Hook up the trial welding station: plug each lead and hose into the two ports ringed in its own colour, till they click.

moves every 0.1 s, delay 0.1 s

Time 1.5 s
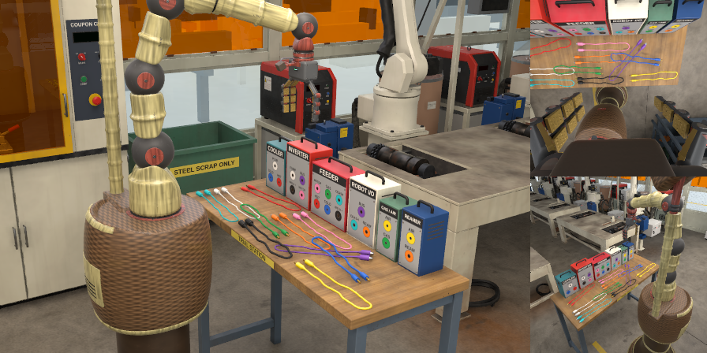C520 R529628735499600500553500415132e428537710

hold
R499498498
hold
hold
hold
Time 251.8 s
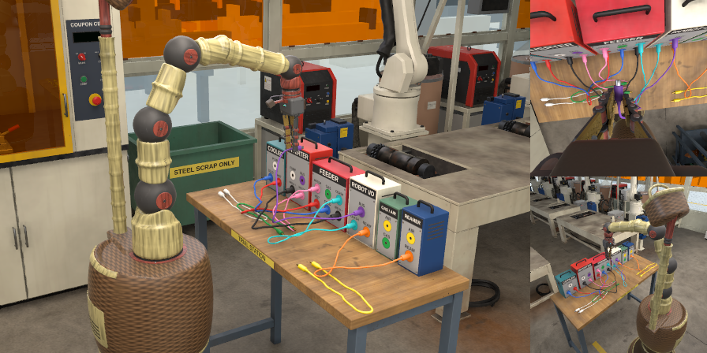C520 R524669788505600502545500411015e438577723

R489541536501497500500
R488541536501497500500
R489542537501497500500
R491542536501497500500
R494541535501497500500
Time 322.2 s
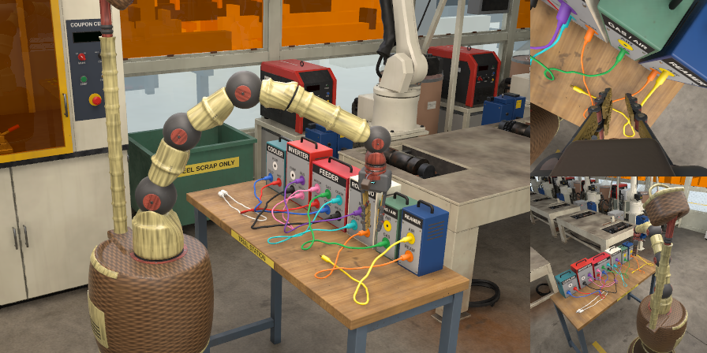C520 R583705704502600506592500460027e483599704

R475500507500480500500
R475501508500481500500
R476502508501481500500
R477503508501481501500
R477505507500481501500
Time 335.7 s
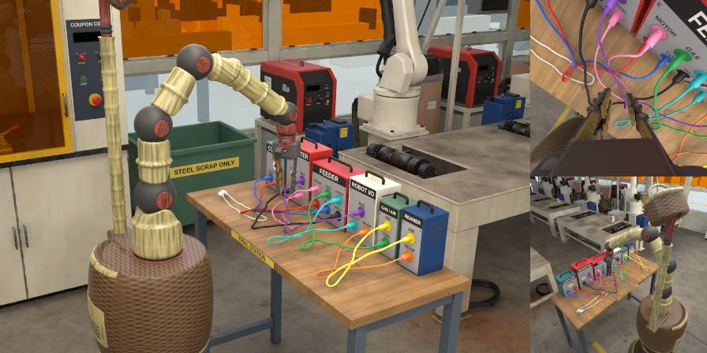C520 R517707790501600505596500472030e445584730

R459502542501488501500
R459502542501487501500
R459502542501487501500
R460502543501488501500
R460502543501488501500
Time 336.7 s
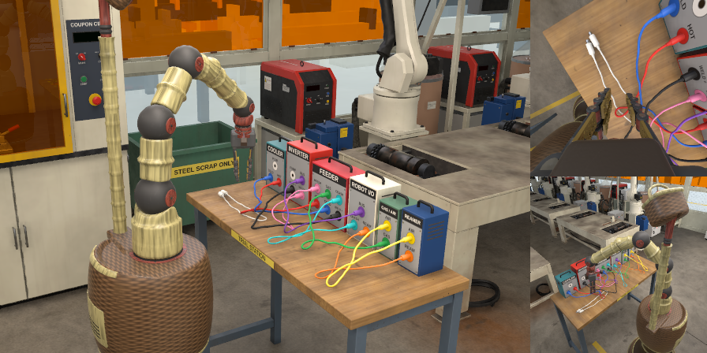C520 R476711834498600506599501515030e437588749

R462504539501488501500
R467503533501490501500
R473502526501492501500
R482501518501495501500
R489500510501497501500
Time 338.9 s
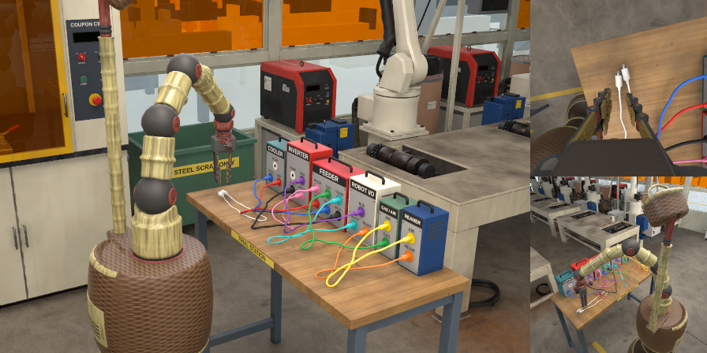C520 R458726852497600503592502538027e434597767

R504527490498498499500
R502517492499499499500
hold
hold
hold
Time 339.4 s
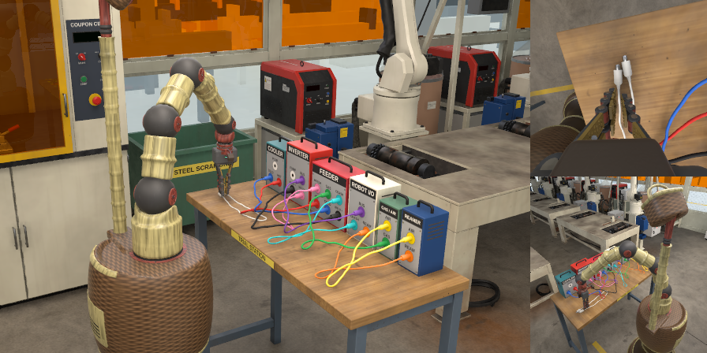C520 R459734850498600501592502540009e435600769

R500504499
R500509499
R500513499
R499510499
R494506496
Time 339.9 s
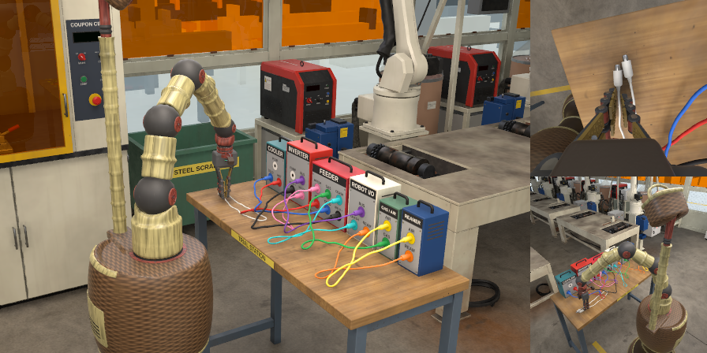C520 R459738850498600501592502540009e435601771

R490501494
R487498493
R488496494500500500510
R493493496
R497489498500500500517
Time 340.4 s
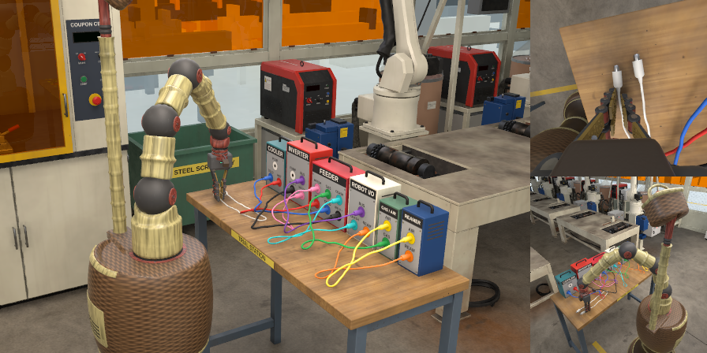C520 R454739848498600501592502540009e433601770

R498487502501500501500
R496487506502500501500
R494491512503500501500
R493495515504500501500
R495498510503500501500
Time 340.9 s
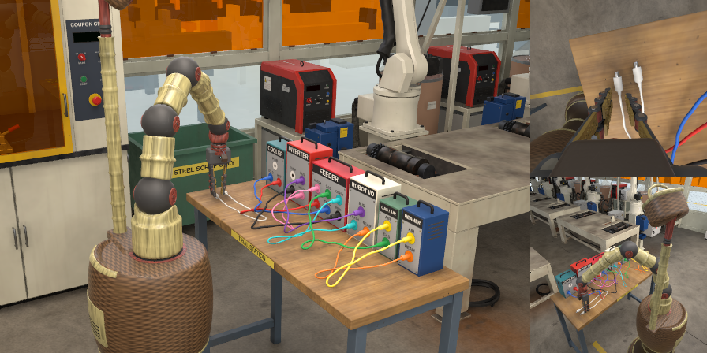C520 R452734851497600504592501540026e432599768

hold
hold
hold
hold
hold
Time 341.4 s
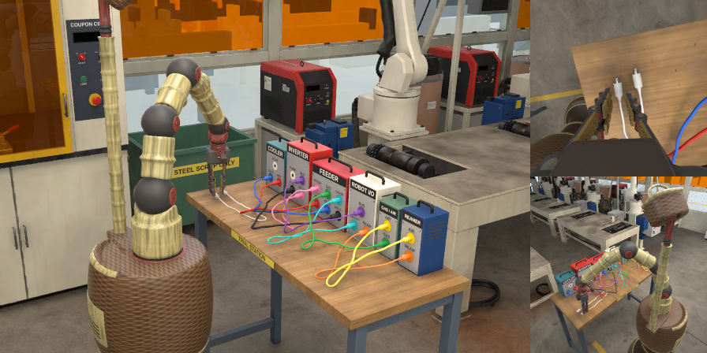C520 R451734853496600506592501540026e432600769

R500504499500495500500
R501509499500491501500
R501513499500492501500
R500512500
R498507499
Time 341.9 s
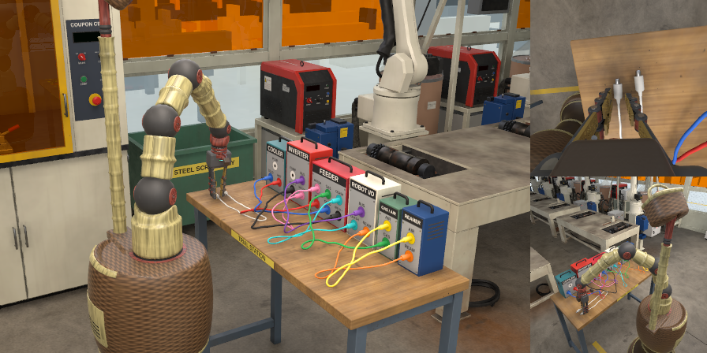C520 R452739854494600505588502548026e433602771

hold
R499500498
R500500499500500500474
hold
hold
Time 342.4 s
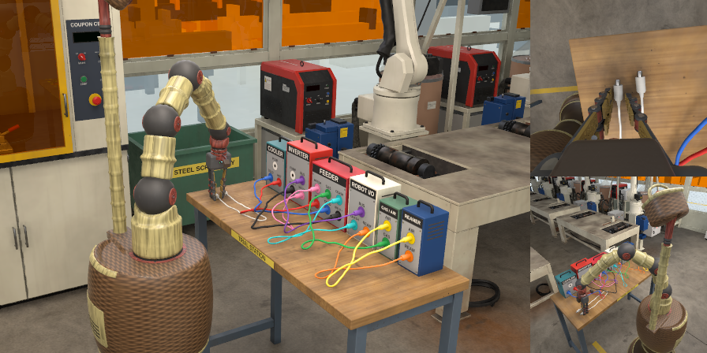C520 R451740854495600505588502548026e433603772

R499500498
hold
hold
hold
hold
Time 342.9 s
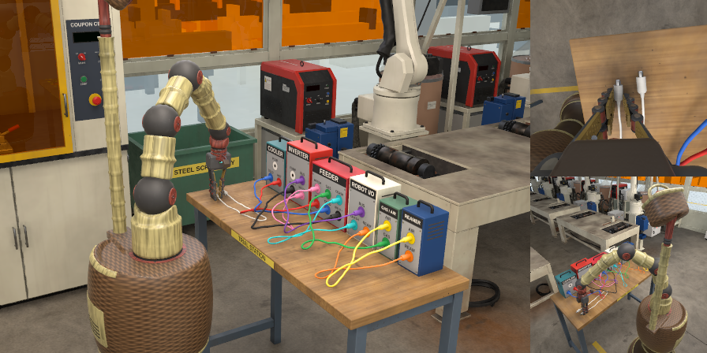C520 R451740854494600505588503548017e433603772

hold
hold
hold
hold
R500497499
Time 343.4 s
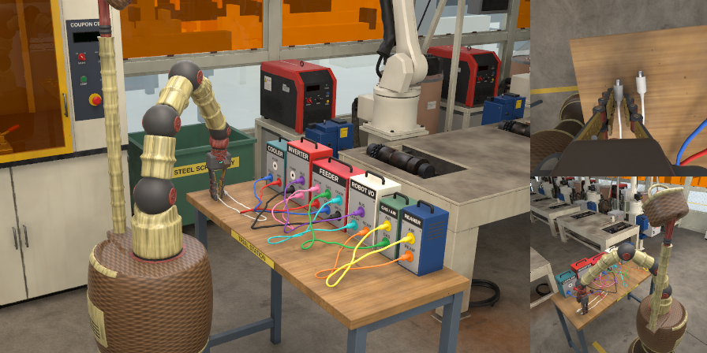C520 R451740854494600505588503548016e433603772

R501487498
R501475497
R501466496
R500468496
R500480498
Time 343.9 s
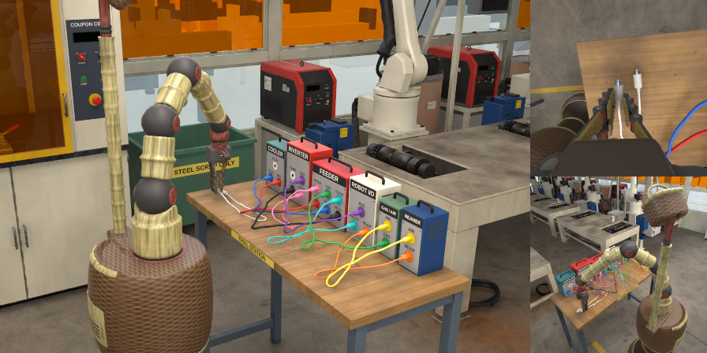C520 R452731853495600506588502548015e433599768

R500492499
hold
hold
R500498498501501500500
R503496497501503500500
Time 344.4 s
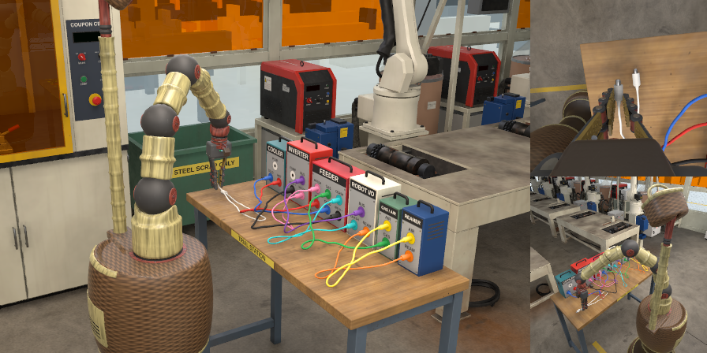C520 R452728853494600505588502548015e432597766

R506494496500506500500
R511492496500509499500
R515490494500512499500
R519488492500516500500
R522486491500518500500
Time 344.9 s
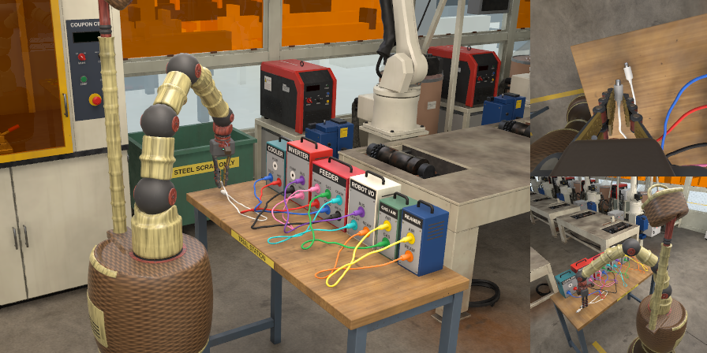C520 R457725851496600506594502534015e433596764

R523486491500519499500
R524487491500520499500
R524488491499520500500
R524488490499520500500
R525489490500520499500
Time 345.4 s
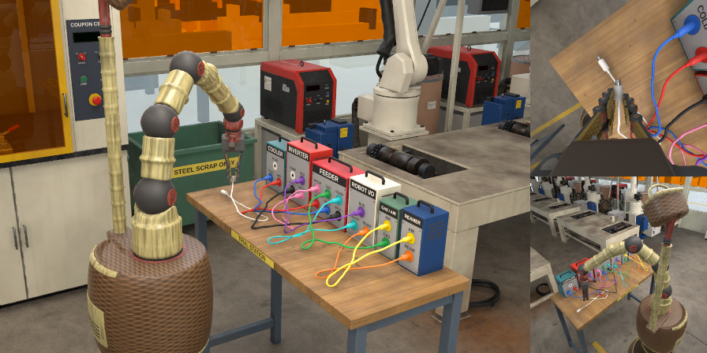C520 R469719847498600507600502500015e436593760

R525489490500520499500
R525489490500520499500
R525490491500520499500
R525491491500520500500
R525491490500520500500
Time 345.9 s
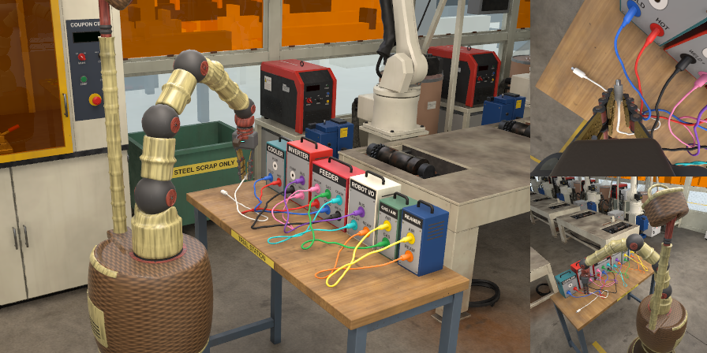C520 R482715843502600507594501465015e440592757

R525490490500520500500
R525489490500520499500
R525489490499520499500
R525490491499519499500
R527494493500518500500
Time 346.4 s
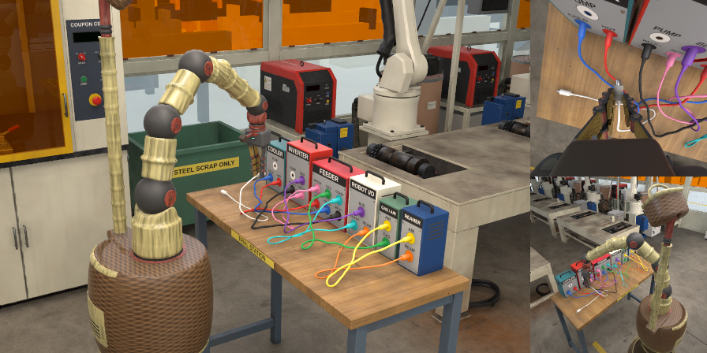C520 R495710838504600505575500434015e444592755

R528498496500517500500
R527503498500515500500
R526504502500511499500
R523506504500507499500
R520506506500505499500
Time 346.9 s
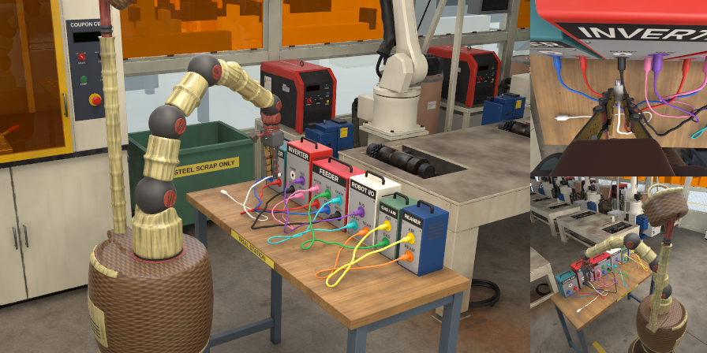C520 R509711838505600503556500417015e450595757

R515504505
R510502504
R506499502
R503499500
hold
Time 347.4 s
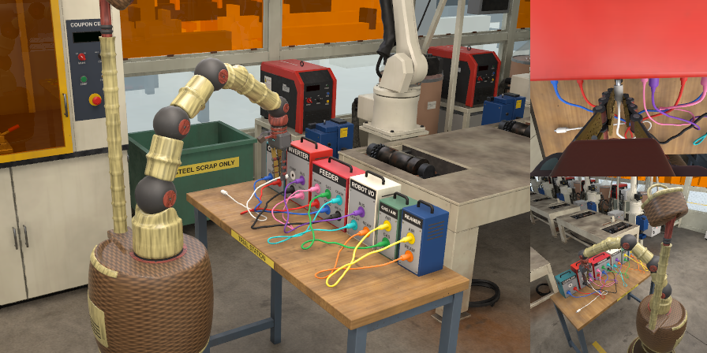C520 R516714841506600503553500415015e455599761

hold
R500498499
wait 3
R503498501500501501500
R506498503
R508498504
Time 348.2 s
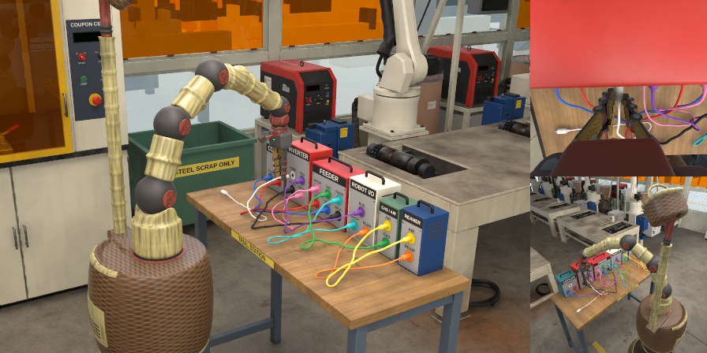C520 R517714842505600503553500415015e456600762

R507498503
R506497502
R505497502
hold
R504498502
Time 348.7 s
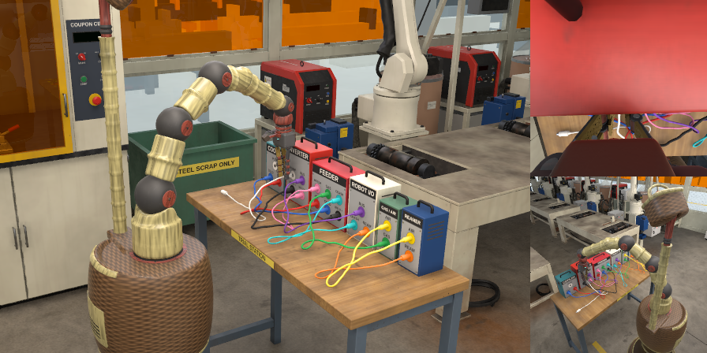C520 R519714843504600502553500415015e458602764

hold
hold
R505496503502500498500
R509495506
R512494509503500497500
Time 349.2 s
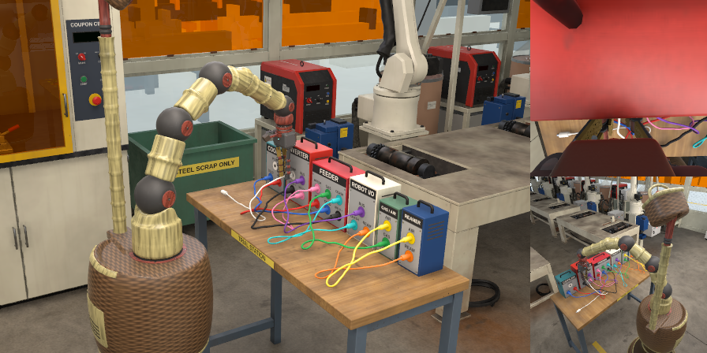C520 R520714844504600502552500415015e459602764

R515493511
R512491509
R513490510
hold
hold
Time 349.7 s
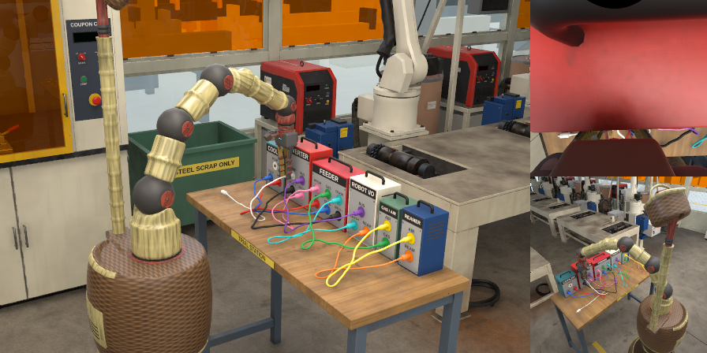C520 R521714844503600501552500415015e461605766

R504495503503499497500
R497498497501499499514
R496499495
hold
hold
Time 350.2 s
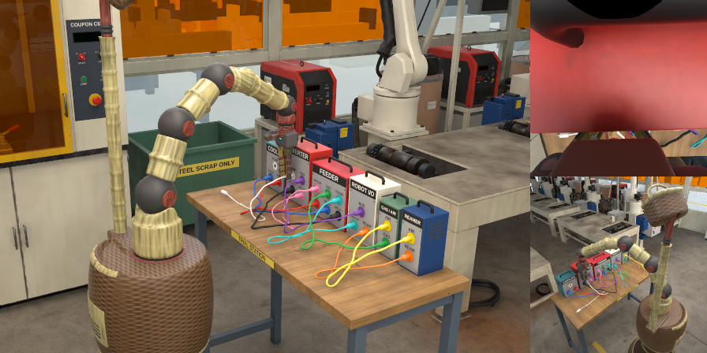C520 R521714844503600502553500415015e460603765

hold
hold
hold
R499498499
hold
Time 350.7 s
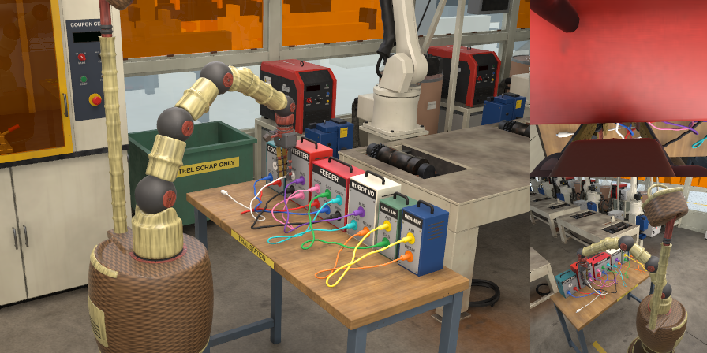C520 R520714844504600502553500415029e459602764

hold
hold
R493477497500499500500
R485459496500496500500
R477460499501489499500
R473481502500484500500
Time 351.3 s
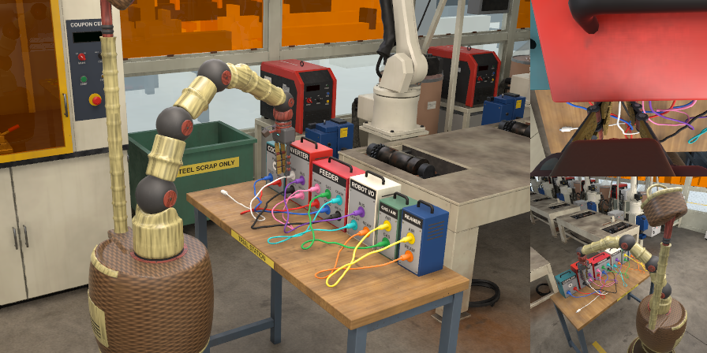C520 R518706843504600502555500416029e456599762

R473498506500481500500
R475503509500480501500
R475504507500480501500
R474502507500480500500
R473501506501480500500
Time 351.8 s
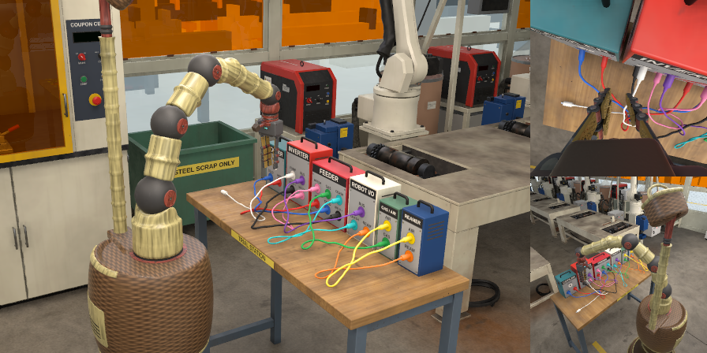C520 R505703847503600504579500438029e449595761

R472501507501480500500
R473501507501481500500
R474501508500480500500
R474500508500480501500
R473501508500480501500
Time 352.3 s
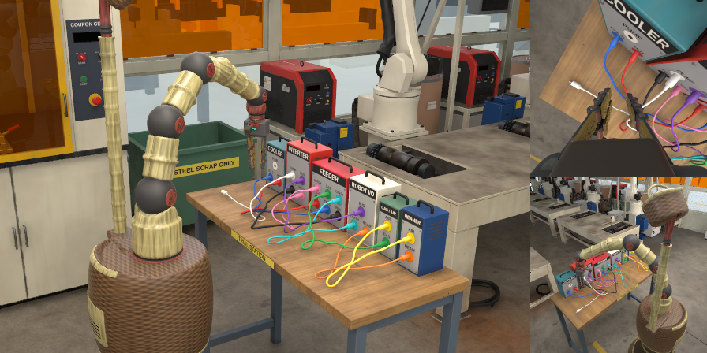C520 R491705851502600505595500469029e444594761

R474501507501481501500
R474502507501481500500
R474503507501480500500
R474504507500480501500
R475506507500480501500
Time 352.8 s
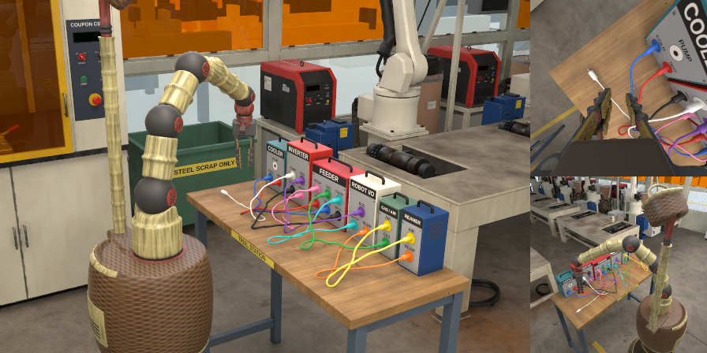C520 R478707856499600506600500504029e440594763

R476508507501481501500
R476509506501481500500
R476509506501481500500
R478508506500482501500
R482507505500485501500
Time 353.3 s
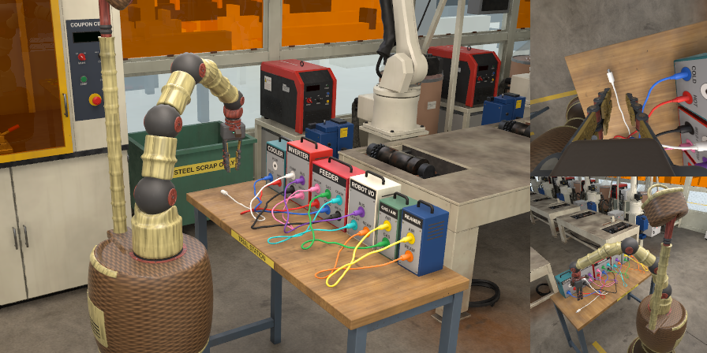C520 R465712860497600506592501538029e436596766

R488504503500490501500
R492502501501494500500
R496499499501497500500
hold
hold
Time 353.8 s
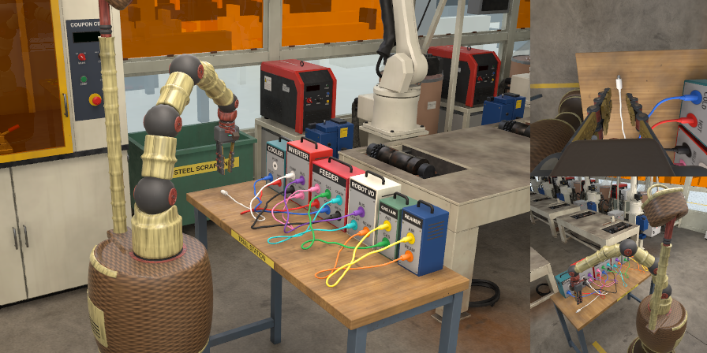C520 R459714862495600505585502553029e435597768

hold
R500521499500498500500
R501543499500497500500
R501553498
R501543500500498500500
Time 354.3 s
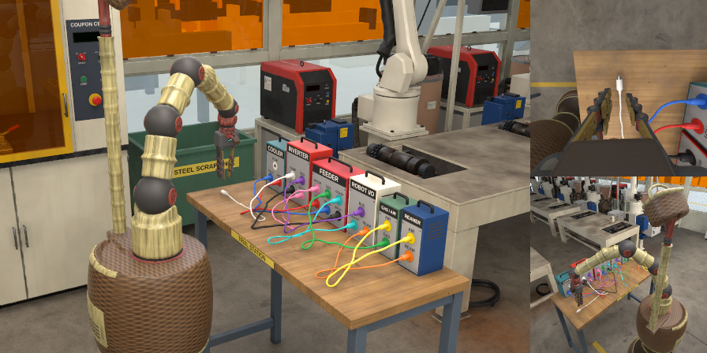C520 R459723862495600505583502555029e436600772

R499532499
R498524499
R498512499
hold
R500498498
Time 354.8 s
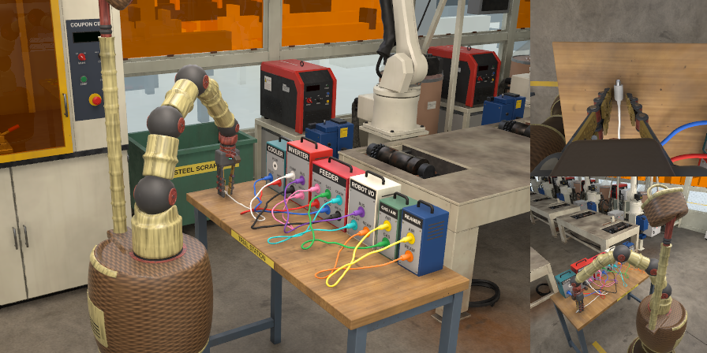C520 R459740862495600504582502557029e438607778

R500498498500500500471
hold
hold
hold
hold
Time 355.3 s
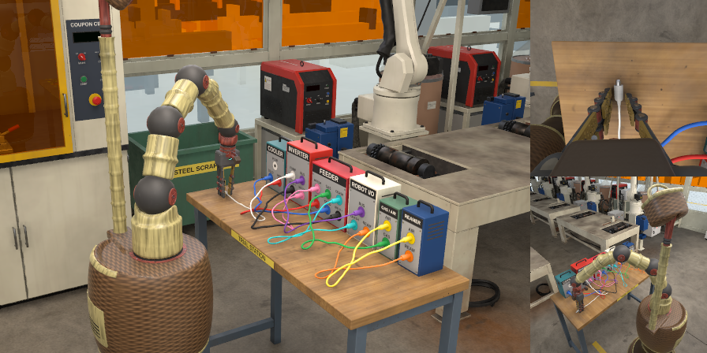C520 R459740862494600504582502557025e438608778

hold
hold
hold
hold
hold
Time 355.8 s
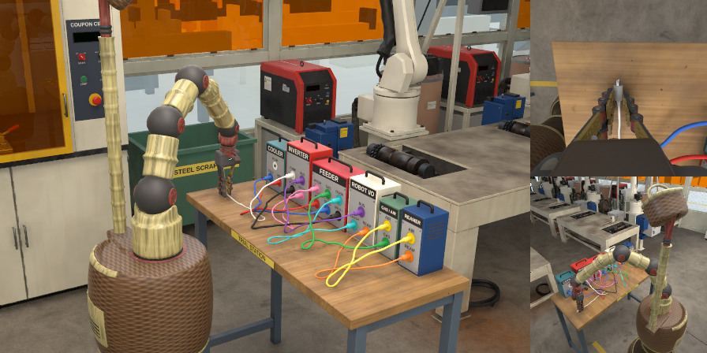C520 R459740862494600504582502557016e438608778

R500496499
R500486498
R501474497
R502467497
R502468497
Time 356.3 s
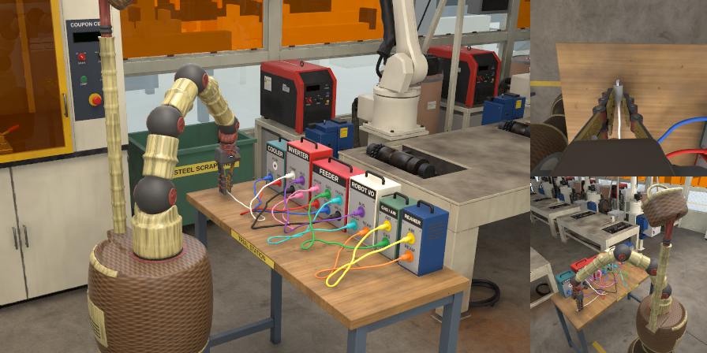C520 R460735862495600504582502557015e437605776

R501480498
R500491499
hold
hold
hold
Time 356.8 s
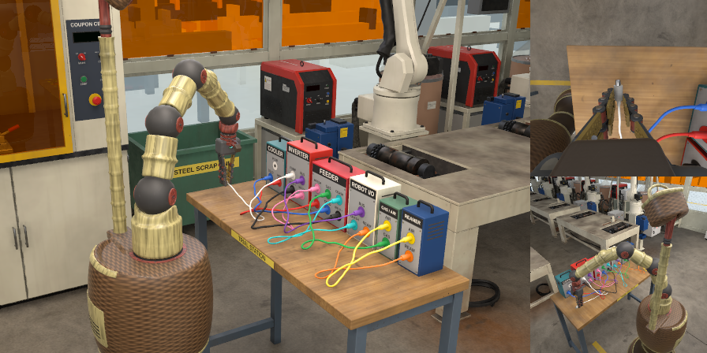C520 R460727862494600504582502557015e436602773

R501496499501503500500
R503495499501506500500
R505493499500509500500
R506492499500512500500
R509490500500515500500
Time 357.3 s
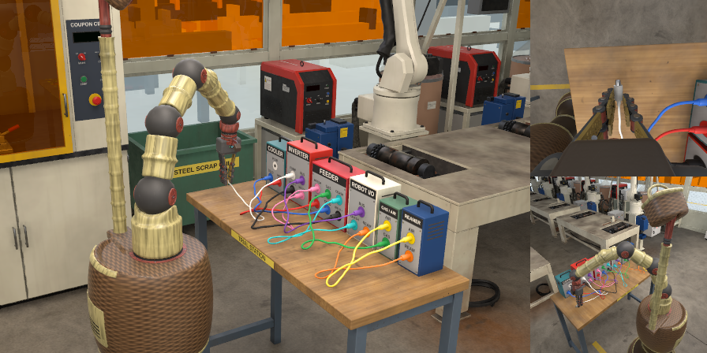C520 R461726862495600505586502551015e437601772

R510489500500518500500
R511488500500519500500
R511489499500520499500
R511489499500520499500
R511489499500520499500
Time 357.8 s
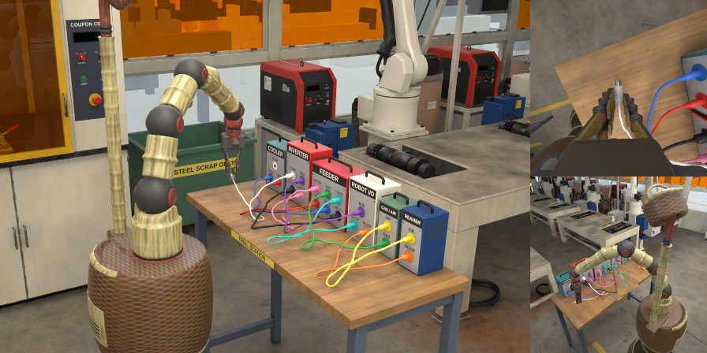C520 R467722862497600506598502522015e438600771

R511489500500519500500
R512489500500519500500
R512490500500520500500
R512489500500520499500
R511489500500520499500
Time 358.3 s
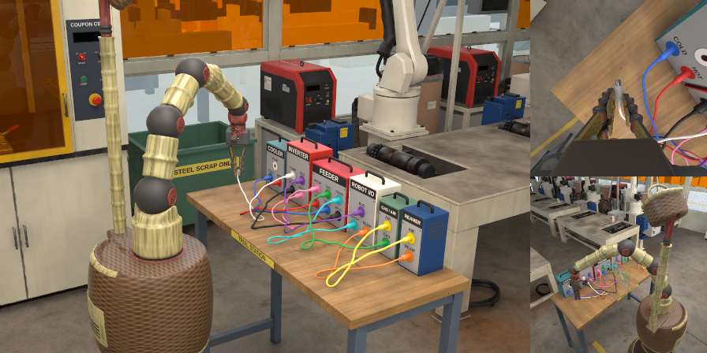C520 R473717863500600506599501487015e439599770

R511489500500519500500
R512490499500519500500
R513490499500519500500
R512490499500520500500
R512490500500520500500
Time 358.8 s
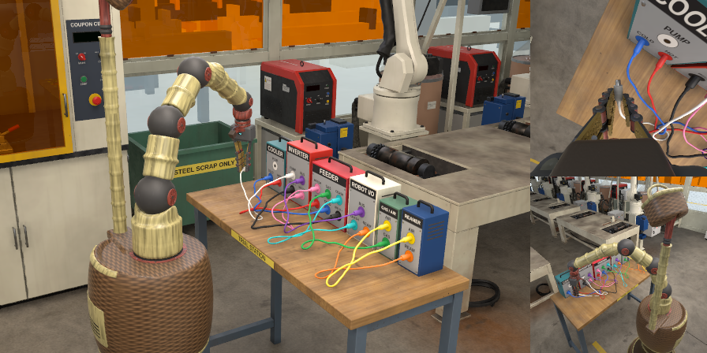C520 R479713863502600506589501454015e441599770

R512490500500520499500
R512491501500519499500
R514494502500518500500
R516499503500517500500
R519502505500514500500
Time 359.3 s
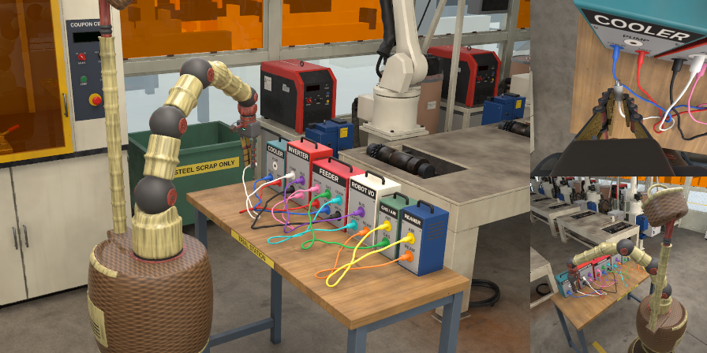C520 R486709864505600504568500426015e443600771

R519505507500511500500
R518505508501507500500
R516507507501505499500
R513504506
R510501504
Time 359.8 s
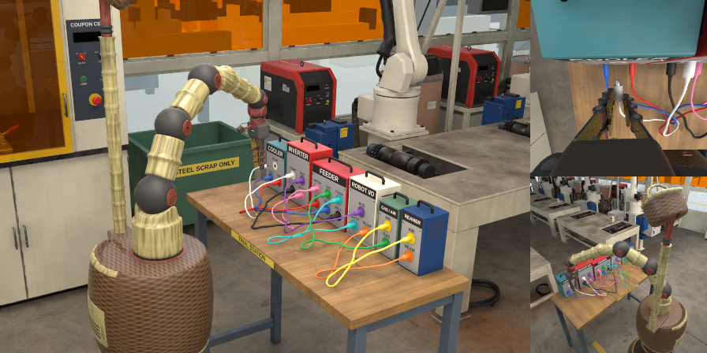C520 R495713868505600503553500415015e449606776

R506499502
R504498501
hold
hold
hold
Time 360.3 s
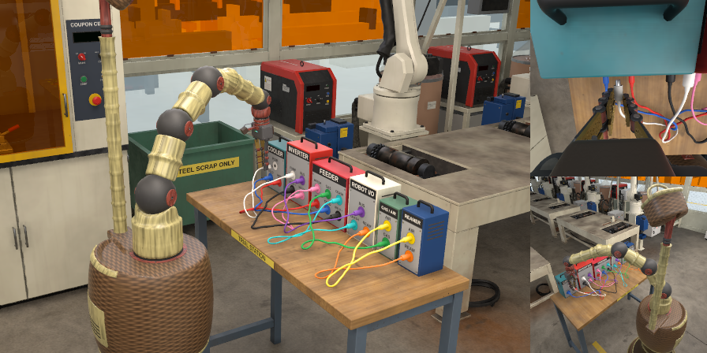C520 R499714870506600503553500415015e450608778

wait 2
R503497501499501501500
R506497502499501502500
R508498503
R507498503
R506498503
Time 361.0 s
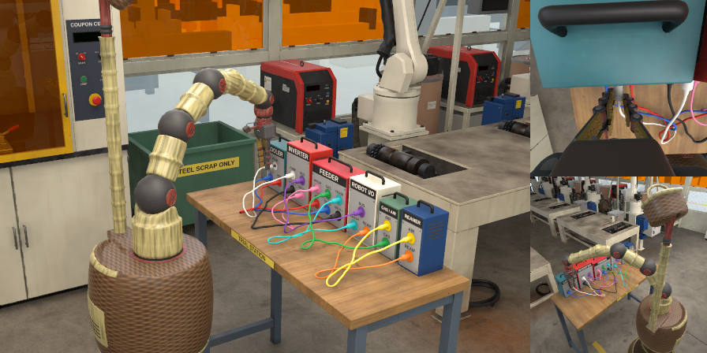C520 R501713872504600502552500415015e452611780

R505497503
hold
hold
hold
R506496504502500499500
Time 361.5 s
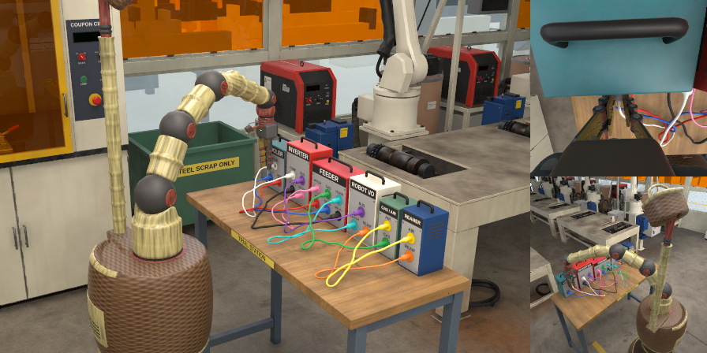C520 R502713873504600502552500415015e454613781

R508495506502500498500
R510494508503500498500
R512493510504500497500
R510491509
R511490510
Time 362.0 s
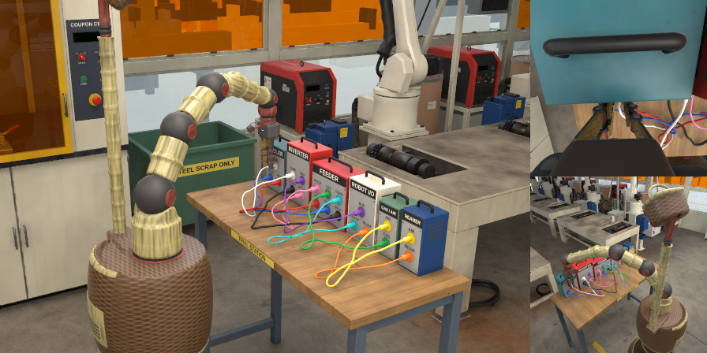C520 R504714874504600502552500414015e455614783

hold
hold
R503494503503500498500
R497498497501499500514
R495499495
